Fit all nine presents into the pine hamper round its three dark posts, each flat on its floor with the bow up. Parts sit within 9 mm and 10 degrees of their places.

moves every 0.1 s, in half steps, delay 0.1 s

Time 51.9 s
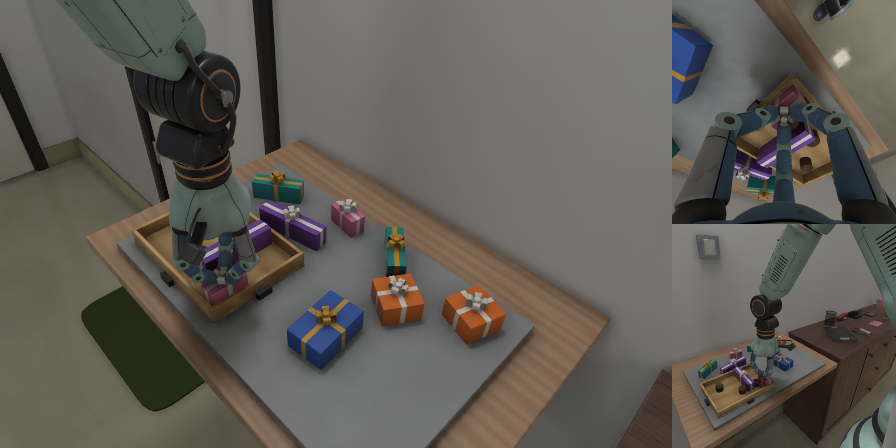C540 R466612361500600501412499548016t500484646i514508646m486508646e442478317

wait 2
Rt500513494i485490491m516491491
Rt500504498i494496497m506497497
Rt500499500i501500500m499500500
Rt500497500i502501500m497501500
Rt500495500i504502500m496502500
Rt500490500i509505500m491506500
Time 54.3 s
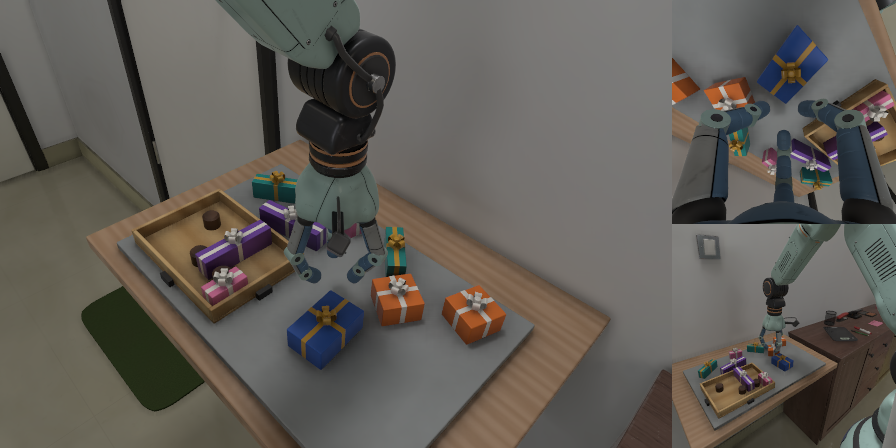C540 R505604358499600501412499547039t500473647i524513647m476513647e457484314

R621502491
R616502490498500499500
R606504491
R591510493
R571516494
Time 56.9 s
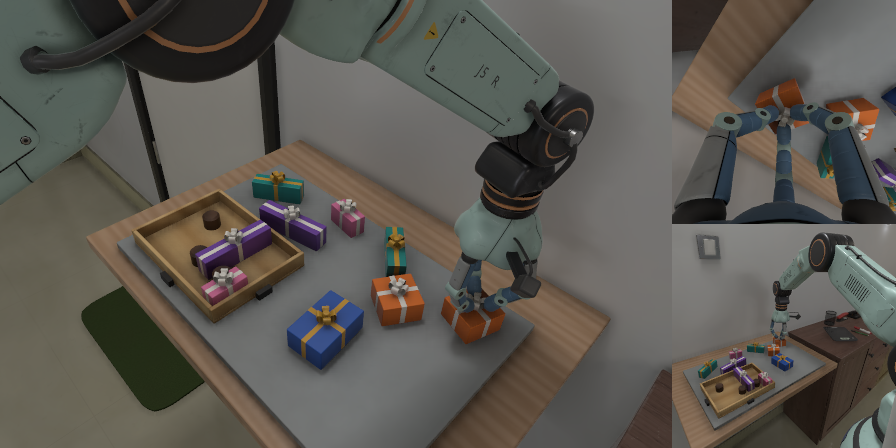C540 R548613355500600500412500547016t500485646i515508646m486508646e481511315

R500484500
R500468500
R500442500
R497422501
R486420507500498500500
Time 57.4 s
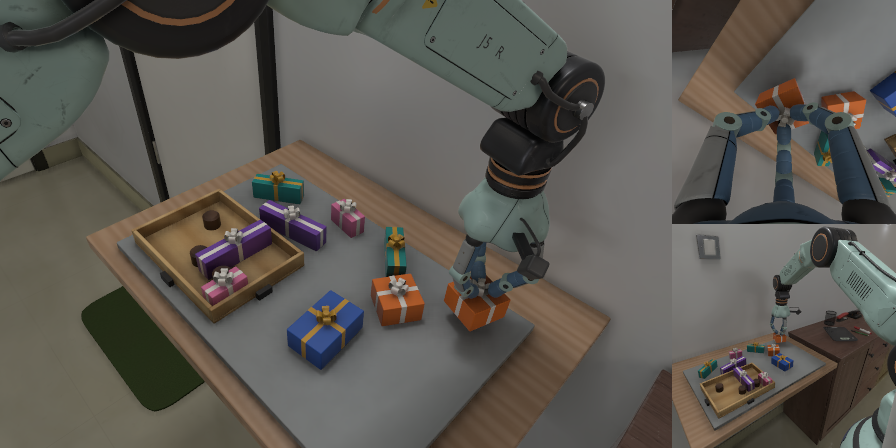C540 R547602355500600500412500547016t500485646i515508646m486508646e478505314

R468434515500496500500
R441458528499494502500
R417480539499492502500
R402494548500490500500
R391498553500488500500
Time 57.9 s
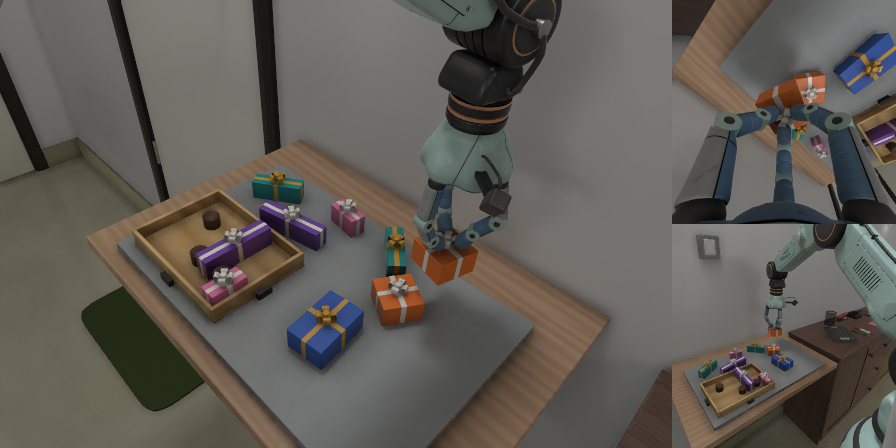C540 R533592361500600500409500542016t500485646i515508646m486508646e470495315

R389498552500488500500
R389498552499488502500
R387500552501488503500
R388500554502488501500
R387498552500486500500
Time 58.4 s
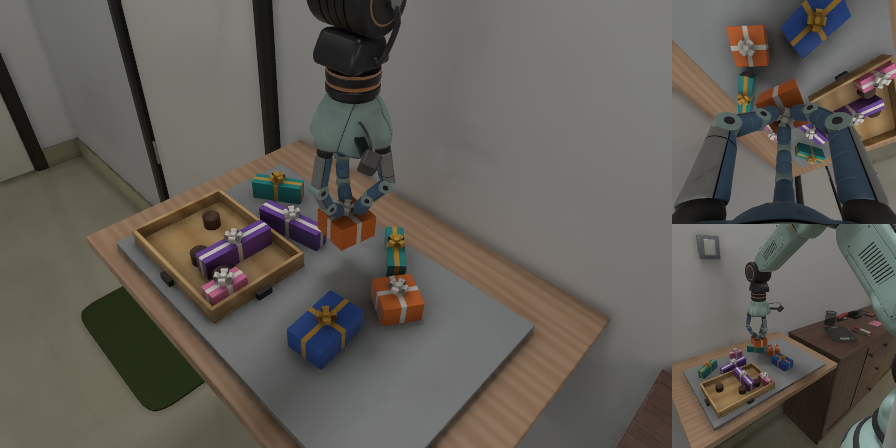C540 R499592377501600500405501530016t500485646i515508646m486508646e452484320

R389498552499486502500
R388500554501488503500
R395502551502490501500
R404504545502490501500
R425510534499492502500
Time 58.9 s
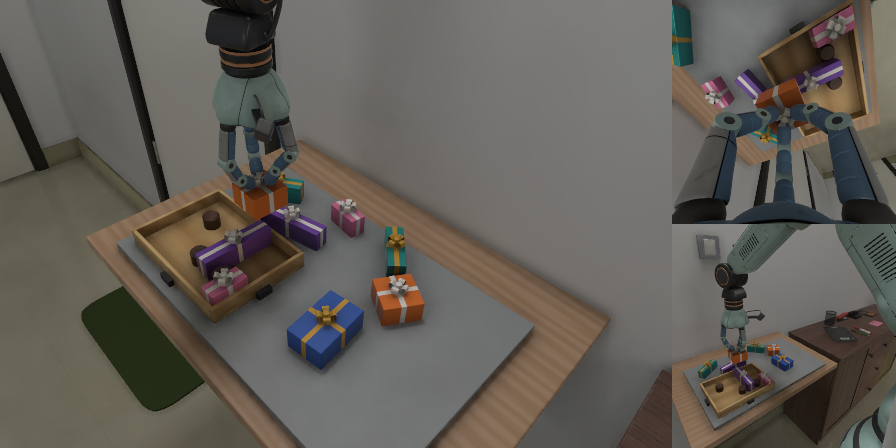C540 R470593391501600500402501519016t500485646i515508646m486508646e440481325

R451526523499494502500
R474542514502496501500
R489542505502498501500
R497530501
R500516500
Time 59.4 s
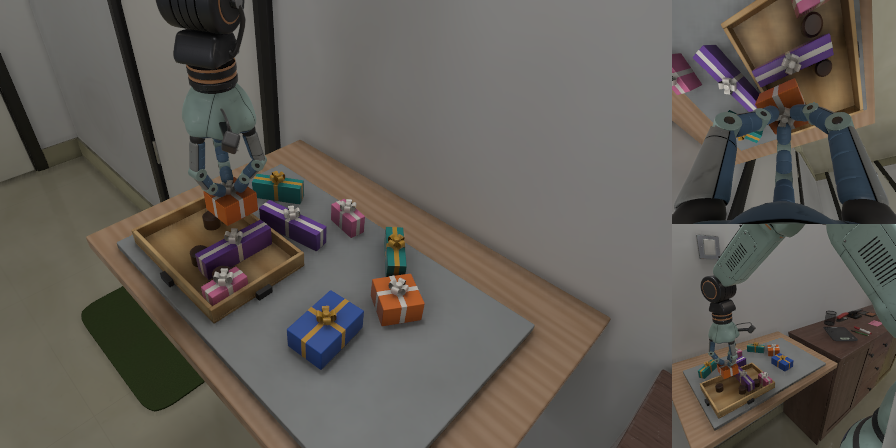C540 R463602394500600500401500516016t500485646i515508646m486508646e439485330

hold
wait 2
Rt500515492m520487486
hold
hold
R501502498
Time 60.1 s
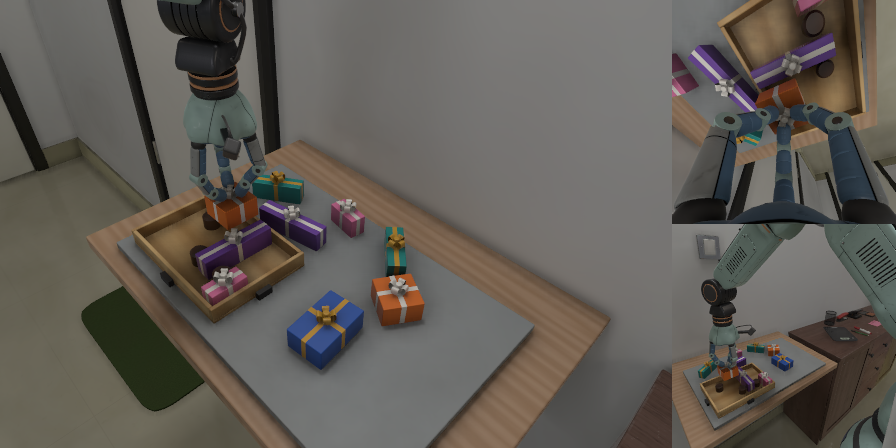C540 R463602394500600500401500516016t500485646i515508646m486508646e439485330

R501504498
R501510498
R498514499
R498520499
R500526500
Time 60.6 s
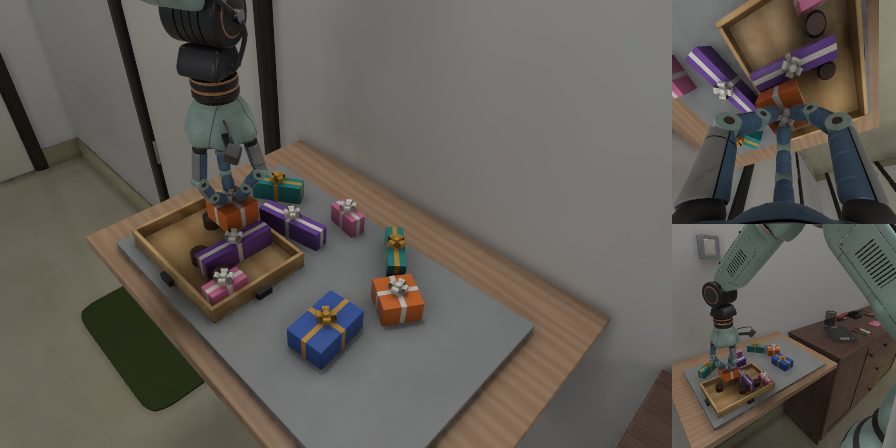C540 R463604394500600500401500516016t500485646i515508646m486508646e440486331

R502526501
R500524500
R500520500
R500514500
R500508500
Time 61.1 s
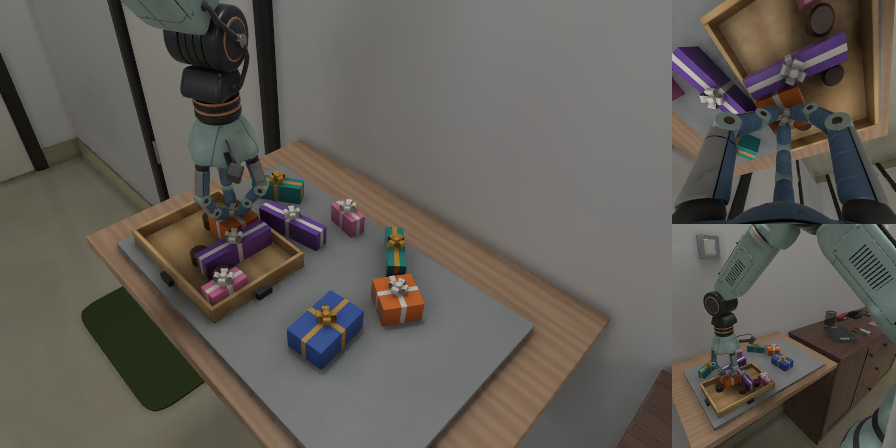C540 R463611394500600500401500516016t500485646i515508646m486508646e441490334

R500506500i480491488
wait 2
Rt500512495i484493492m516490491
Rt500504498i495497497m506496497
Rt500499500i501500500m499500500
Rt500497500i503501500m497501500
Rt500495500i504502500m496502500
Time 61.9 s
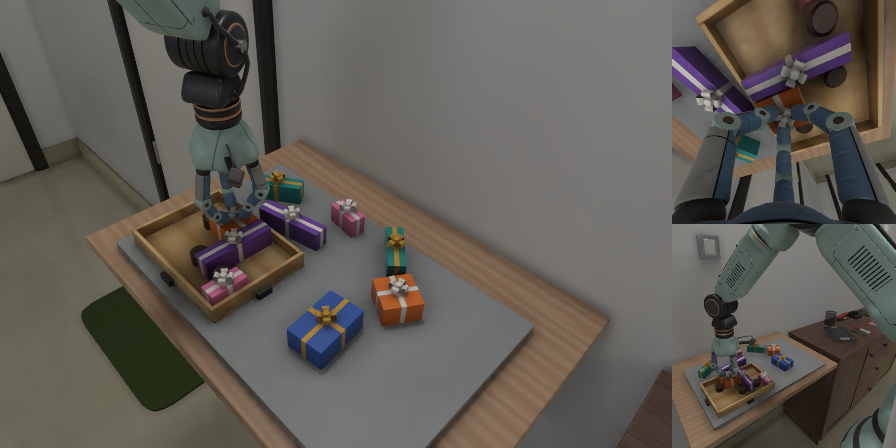C540 R463612394500600500401500516020t500483646i516509646m484509646e441490334

Rt500490500i508505500m492505500
Ri506504500
hold
R500498500m498501500
R504486501
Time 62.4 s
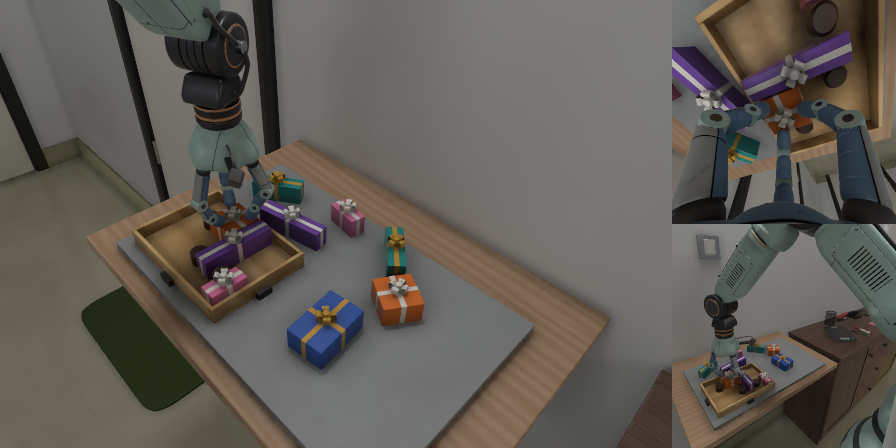C540 R463612394500600500401500516038t500473646i523513646m476513646e441490334

R513474502
R539466506
R566466512500498500500
R593478518
R613490521
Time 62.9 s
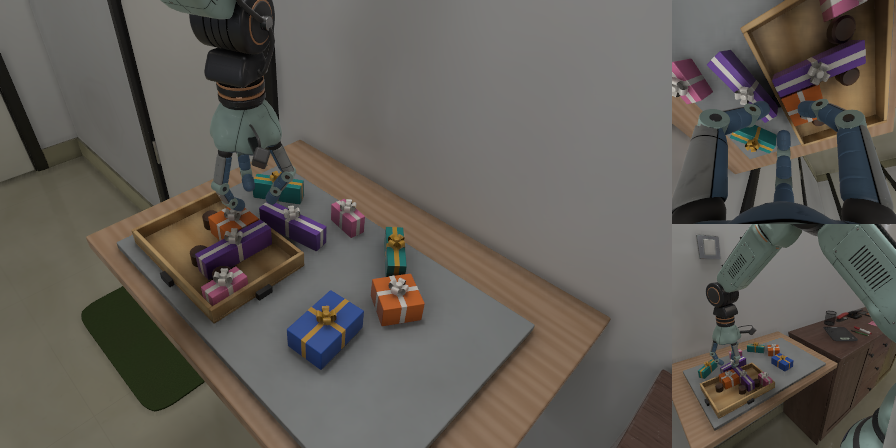C540 R477605396500600500401500515038t500473646i523513646m476513646e446491333

R617498522
R613502521500498500500
R596510518
R573518512
R545522508
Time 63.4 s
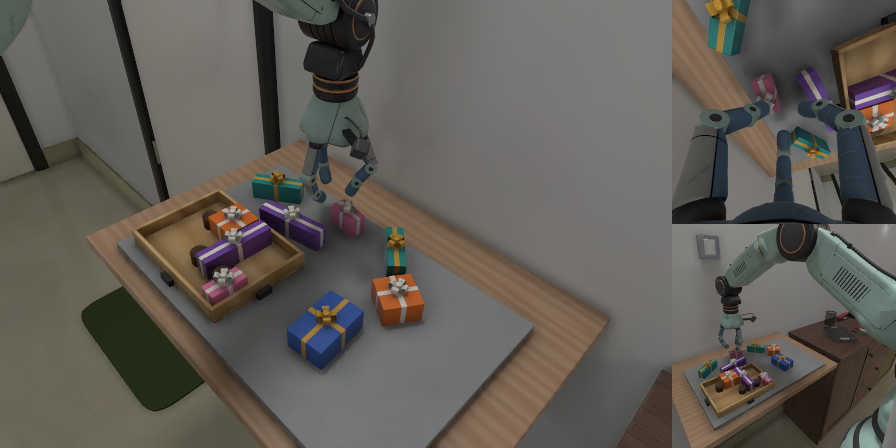C540 R504606402499600500401499514038t500473646i523513646m476513646e459507337

R521522504501498498500
R507514500
hold
R500500500
hold
hold
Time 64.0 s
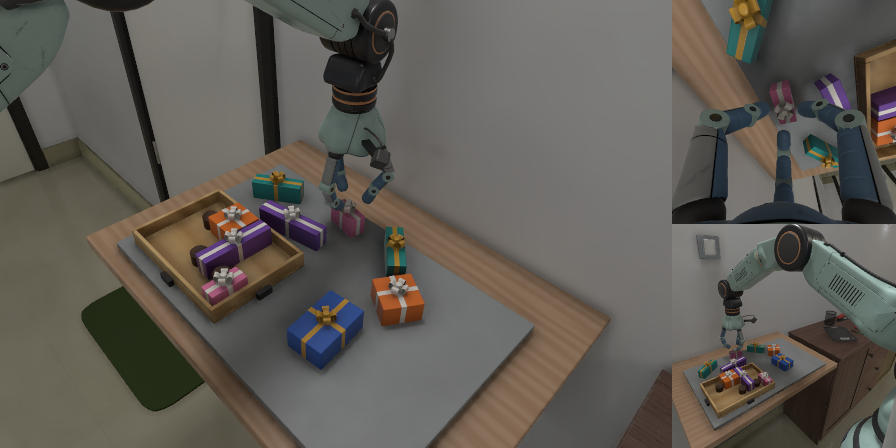C540 R507609402500600500401500513038t500473646i523513646m476513646e461510338

R499508502t500504500i497498500m504498500
R499514502
R499516502m504498500
R499514502t500504500i497498500m504498500
R500510500i497498500m504498500
R500506500t500504500i497498500m504498500
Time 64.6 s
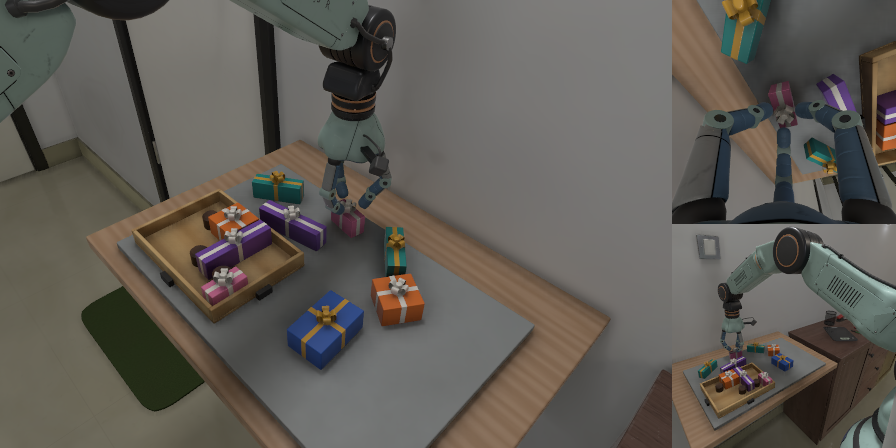C540 R507613402500600500401500513028t500478646i520511646m481511647e461512339

Rt500504500i497498500m504498500
Rt500504501i497498501m504498500
Rt500504501i497498501m504498500
Rt500500499i499500500m501500500
Rt500506496i492496495m508495495
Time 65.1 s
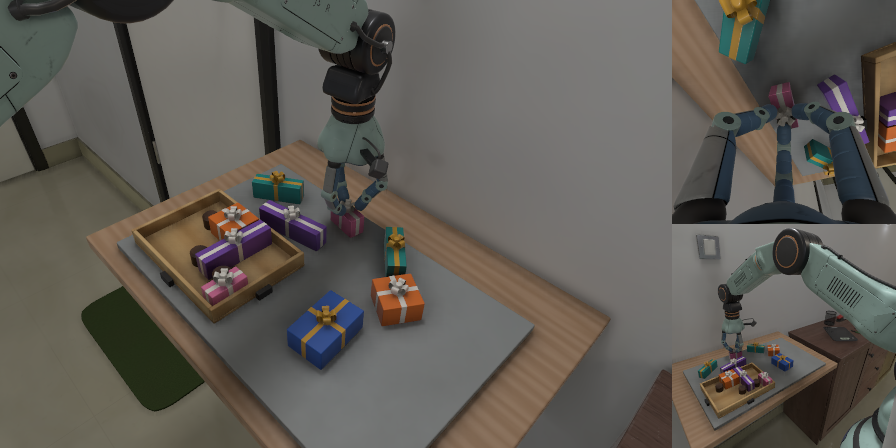C540 R507613402500600500401500513020t500483647i517509647m485508647e461512339

Rt500512493i484491490m516490490
R500498500t500517492i479488487m521488486
R500488500
R500474500t500515493
R493452500
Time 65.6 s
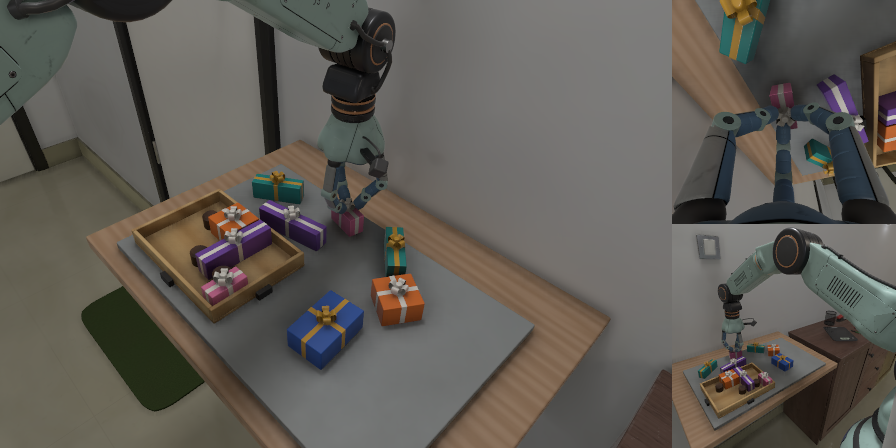C540 R507612402500600500401500513016t500485645i515509646m487507646e461511339

R482436502m520490488
R460434503500498500500
R436444506500496500500
R412464510499494502500
R397484511499492502500
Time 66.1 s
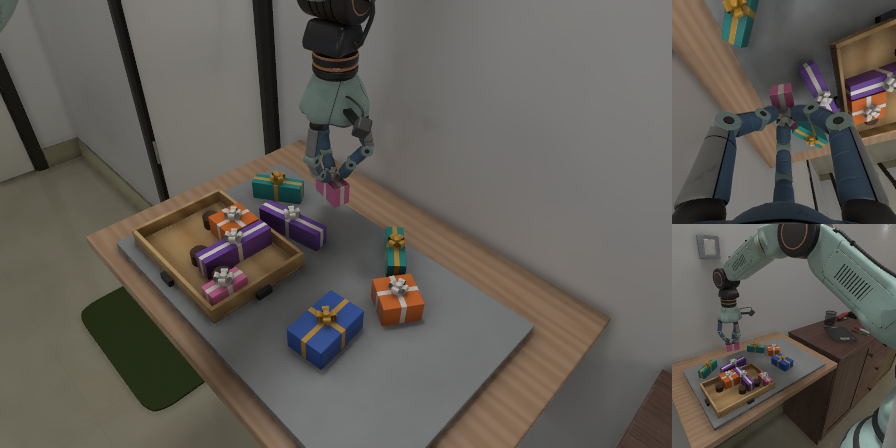C540 R496596403500600501401500511016t500485645i515509646m487507646e452498335

R390494511500492500500
R388498510500492500500
R394504509499490502500
R401508509499490502500
R421518508500492500500
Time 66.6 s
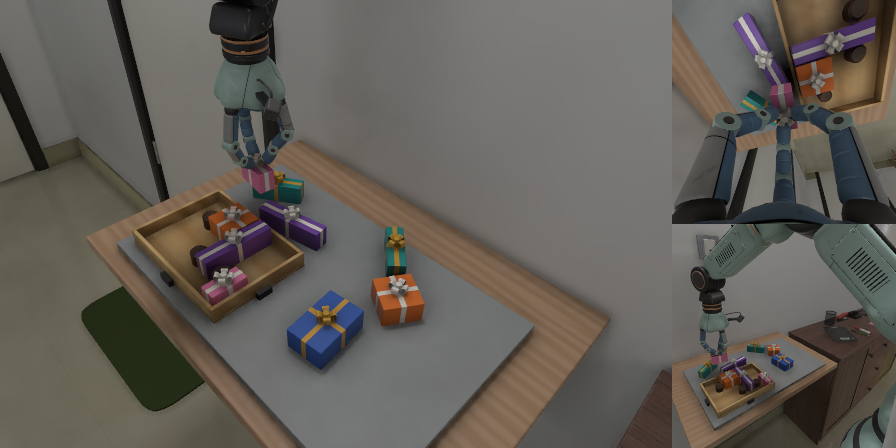C540 R466596406500600500400500503016t500485645i515509646m487507646e439490335

R442528505500492500500i481487488m521491488
R467530502
R487524501501496503500
R497514501
R500504500
